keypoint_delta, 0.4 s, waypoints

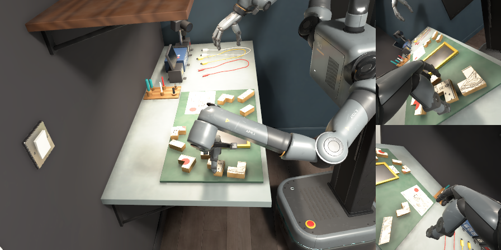R 114 575 1334, 1 100 0, -99 1 -12, 73, tips 17 2 124, 28 91 125, 6 92 125, -17 92 121. L 6 761 802, 1 100 1, -14 1 -99, 49, tips 17 -2 124, 28 -90 125, 6 -44 75, -13 -40 67. Camera 827, -7 60 80, 99 12 0

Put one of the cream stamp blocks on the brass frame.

R500500500505500501496500500t500500500i500500500m500501500r500500500 L498541499500500496501500505t500500500i500500500m500500500r500500500
